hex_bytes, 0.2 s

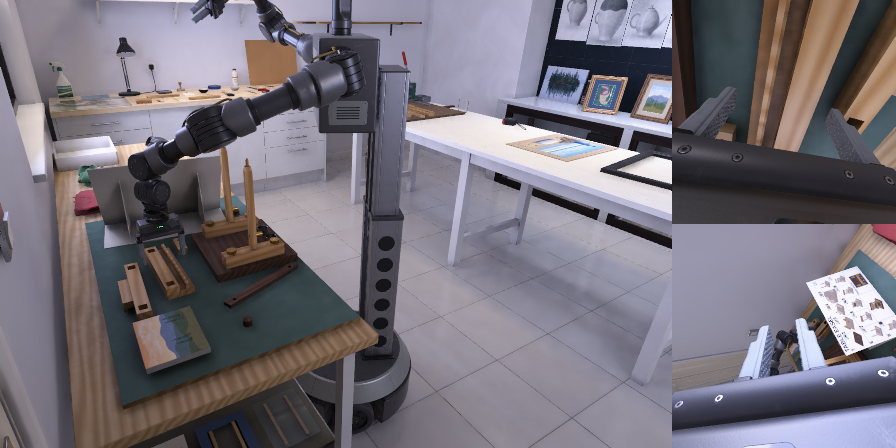R -504 19 1738, -54 51 -67, -6 77 63, 28. L -509 669 1158, 0 100 1, -83 0 -55, 102. Base. Camera 736, 1 43 90, 100 -1 0

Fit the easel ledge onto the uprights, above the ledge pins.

800800800800800800BFD80780B8937F08177FE136800800800
